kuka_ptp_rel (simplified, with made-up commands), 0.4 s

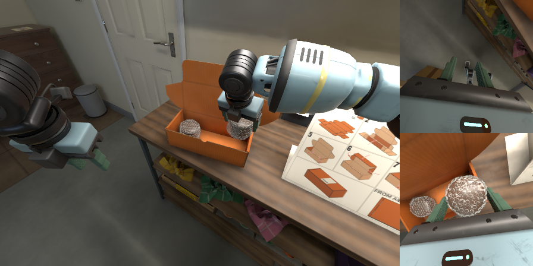R joints 126 20 -97 89 76 -92 100, 594 -115 988, 32 -23 -92, -53 -85 3, 87. L joints 130 63 -87 134 96 -93 72, 392 251 1025, 17 0 -98, 0 -100 0, 45. Torso joints 410. Base. Camera 195 3 1320, 72 3 -69, 4 -100 0

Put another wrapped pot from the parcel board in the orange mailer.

R: PTP_REL {A1 -0.96, A2 -3.01, A3 0.04, A4 -3.94, A5 -0.57, A6 0.49, A7 -0.75}
R: GRIP(83.1)
L: PTP_REL {A1 -0.03, A2 0.05, A3 -0.01, A4 -0.05, A5 -0.02, A6 0.02, A7 -0.10}
